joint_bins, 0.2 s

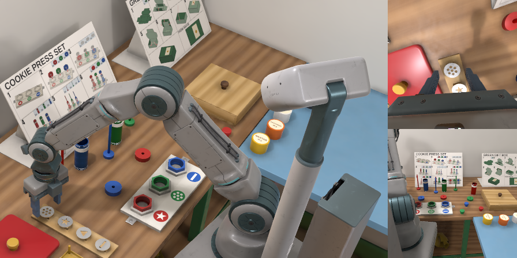R joints -26 39 1 99 -1 42 31, 535 240 47, 0 0 -100, -6 -100 0, 59. Torso joints 532. Base. Camera -344 1019 1367, 39 -65 -65, -78 -61 13

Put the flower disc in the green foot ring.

128 132 128 128 128 124 128 130 128 128 128 128
